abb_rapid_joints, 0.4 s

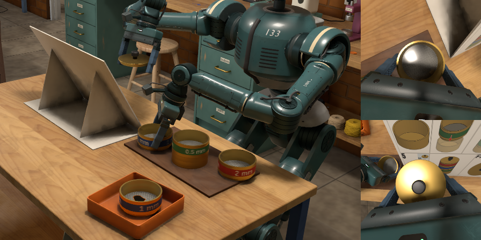R joints 85 50 -59 117 -100 100 47, 463 -191 193, 40 10 -91, 26 -97 1, 102. L joints 73 17 -74 91 -117 83 32, 519 -14 36, 29 -22 -93, -61 -79 0, 102. Torso joints 284. Base. Camera 1450 1095 762, -62 -67 -42, -75 66 5
T_ROB_R: MoveAbsJ [85.1,49.8,-59.3,116.8,-99.9,100.3,47.1], vmax, fine, tool0;
T_ROB_R: g_MoveTo 101.6;
T_ROB_L: MoveAbsJ [73.2,17.5,-73.5,91.3,-117.3,83.0,31.8], vmax, fine, tool0;
T_ROB_L: g_MoveTo 102.3;
Set_torso [284.0];
Set_base [0.0,0.0,0.0];

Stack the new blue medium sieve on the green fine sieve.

T_ROB_R: g_MoveTo 91.7;
T_ROB_L: MoveAbsJ [73.4,17.5,-73.4,91.5,-117.1,83.3,31.9], vmax, fine, tool0;
T_ROB_L: g_MoveTo 92.3;
Set_base [-0.1,0.0,0.0];
